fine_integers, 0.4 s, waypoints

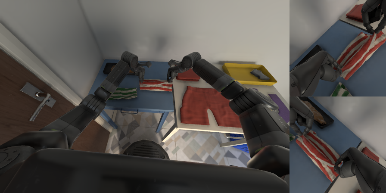R 571 -126 846, -28 13 -95, 92 31 -23, 0, tips 16 42 123, 17 54 124, 7 45 62, -10 43 55, -22 42 51. L 565 72 837, -26 -7 -96, -94 24 24, 0, tips 16 -39 124, 17 -53 124, 7 -45 63, -10 -43 56, -22 -42 51. Base. Head 5 55. Camera 83 6 1374, 54 5 -84, 9 -100 0
57112,-12630,84640,-16799,-22791,952,0,1600,4196,12265,1721,5433,12421,689,4475,6248,-1030,4338,5531,-2178,4208,5073,56515,7193,83741,17828,-22671,-1548,0,1636,-3938,12353,1687,-5257,12413,691,-4478,6319,-1003,-4328,5585,-2181,-4184,5090,0,0,0,874,9576

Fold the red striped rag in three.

59243,-12637,83048,-16698,-22567,1460,0,1698,5481,11785,1900,4146,11885,682,4543,6186,-1066,4281,5553,-2168,4198,5046,58421,7248,82669,17720,-22469,-1971,8,1937,-7250,10550,2258,-2334,10697,688,-4486,6321,-1015,-4354,5562,-2137,-4159,5113,-2,0,0,873,9573
